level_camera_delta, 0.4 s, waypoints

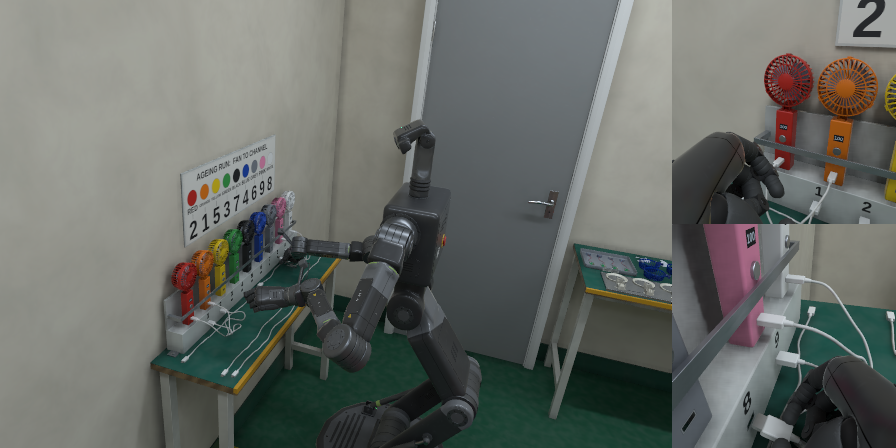R -168 1003 1962, -55 81 23, 36 -2 93, 4, tips 18 33 106, 18 60 108, 6 44 67, -10 42 60, -22 40 54. L -207 861 1391, -52 66 54, 85 34 41, 9, tips 17 -30 106, 18 -64 108, 7 -44 74, -10 -40 66, -21 -39 59. Base. Camera 1023, 3 38 92, 100 -7 0

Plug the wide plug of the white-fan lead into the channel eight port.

R496499500500500500497t500501499i500497498m500500500r500500499l500500500 L500500500500500500501t500500500i500500500m499500499r500500500l500500500 B500500500
